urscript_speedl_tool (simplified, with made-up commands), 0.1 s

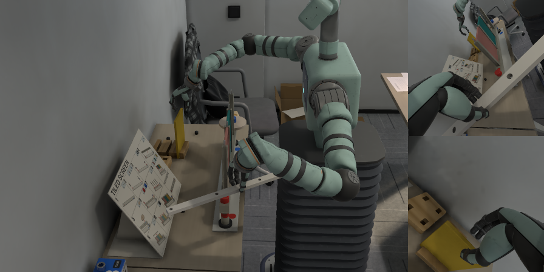R -141 916 1864, 1 100 0, -99 1 17, 30, tips 13 18 104, 18 61 105, 3 61 105. L 67 814 1139, 0 100 0, 46 0 -89, 17, tips 12 -27 106, 18 -56 105, 4 -57 107. Base. Camera 1146, -2 49 87, 100 4 0

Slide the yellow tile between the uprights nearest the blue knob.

right: speedl(in_tool([-0.036, 0.041, 0.019, -0.02, -0.03, 0.03]), a=5)
right: rq_move(160)
right: set_thumb([0.000, 0.000, 0.000])
right: set_index([0.000, 0.000, 0.000])
right: set_middle([0.000, 0.000, 0.000])
left: speedl(in_tool([0.000, 0.000, 0.000, 0.00, 0.00, 0.00]), a=5)
left: rq_move(247)
left: set_thumb([0.000, 0.000, 0.000])
left: set_index([0.000, 0.000, 0.000])
left: set_middle([0.000, 0.000, 0.000])
set_base([0.000, 0.000, 0.00])
